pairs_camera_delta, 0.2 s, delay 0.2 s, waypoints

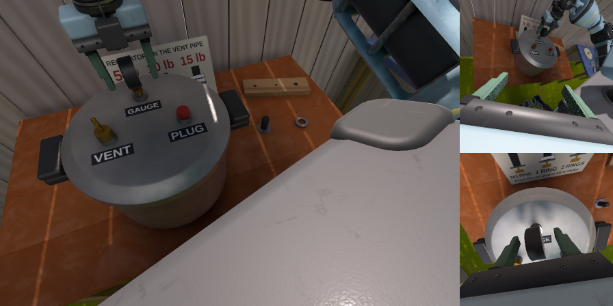R -184 -144 410, 0 55 84, 91 -35 23, 70. L -280 112 2, 24 -26 94, 95 -14 -28, 110. Base. Head -36 57. Camera 540, 0 -54 -84

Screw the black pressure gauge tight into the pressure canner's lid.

R: position x=+0 y=+0 z=+1 rotation rx=+0.0 ry=+0.0 rz=-0.1 grip=-40 | L: position x=+0 y=+0 z=+0 | base forward=+0 left=+0 turn_left=+0.0 | head pan=+0.1 tilt=+0.0
